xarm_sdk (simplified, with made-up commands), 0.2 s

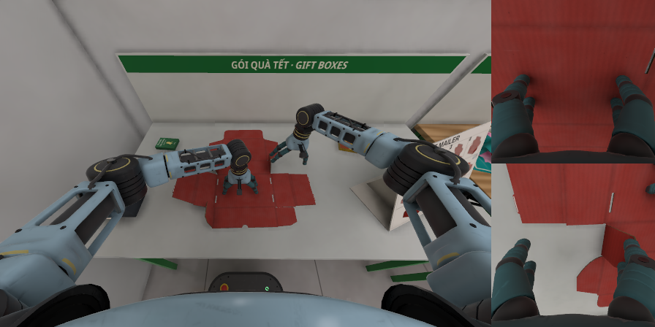R 578 -190 74, 0 10 -100, -2 99 10, 112, tips 19 -66 131, 19 75 127, -19 75 127, -19 -66 131. L 467 22 14, 0 0 -100, -2 100 0, 112, tips 19 66 131, 19 -67 131, -19 -67 131, -19 66 131. Base. Head 0 52. Camera 125 -1 618, 62 0 -79, 0 -100 0
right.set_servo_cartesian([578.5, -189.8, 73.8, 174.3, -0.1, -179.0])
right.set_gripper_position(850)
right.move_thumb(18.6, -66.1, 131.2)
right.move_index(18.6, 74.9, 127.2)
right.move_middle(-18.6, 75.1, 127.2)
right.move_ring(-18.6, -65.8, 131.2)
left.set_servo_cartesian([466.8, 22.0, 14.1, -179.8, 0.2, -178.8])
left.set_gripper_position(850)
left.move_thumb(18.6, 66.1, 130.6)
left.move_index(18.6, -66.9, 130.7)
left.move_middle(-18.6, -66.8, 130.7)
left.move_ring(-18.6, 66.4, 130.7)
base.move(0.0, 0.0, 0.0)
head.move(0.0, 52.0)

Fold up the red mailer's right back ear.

right.set_servo_cartesian([578.6, -145.4, 55.0, 176.3, -0.2, -179.0])
right.set_gripper_position(847)
right.move_thumb(18.6, -66.0, 132.0)
right.move_index(18.6, 72.9, 128.2)
right.move_middle(-18.6, 72.1, 128.2)
right.move_ring(-18.6, -65.6, 131.5)
left.set_servo_cartesian([466.7, 22.9, 5.4, -179.7, 0.0, -178.9])
left.set_gripper_position(776)
left.move_thumb(18.6, 61.8, 132.2)
left.move_index(18.6, -65.4, 131.8)
left.move_middle(-18.6, -66.2, 130.6)
left.move_ring(-18.6, 60.7, 133.6)
base.move(0.0, 0.1, 0.0)
head.move(-0.1, 51.9)
